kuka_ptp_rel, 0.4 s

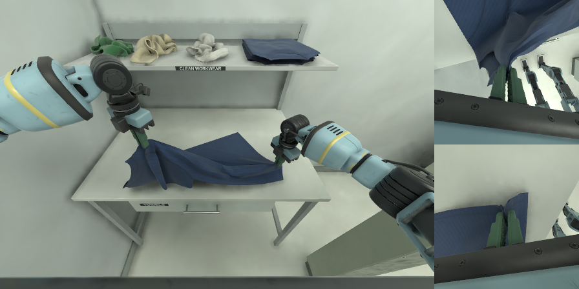R joints 80 32 -69 66 -113 86 -85, 589 -273 879, 4 0 -100, -90 -43 -3, 6. L joints 108 44 -83 98 92 -98 26, 499 231 1085, 3 0 -100, -47 -88 -2, 6. Torso joints 486. Base. Head 0 43. Camera 137 0 1414, 73 0 -68, 0 -100 0

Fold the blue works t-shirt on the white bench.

R: PTP_REL {A1 0.99, A2 3.32, A3 1.05, A4 6.17, A5 -0.65, A6 0.33, A7 4.38}
R: GRIP(6.0)
L: PTP_REL {A1 0.42, A2 1.06, A3 -0.05, A4 0.42, A5 -3.55, A6 1.38, A7 -5.55}
L: GRIP(7.0)
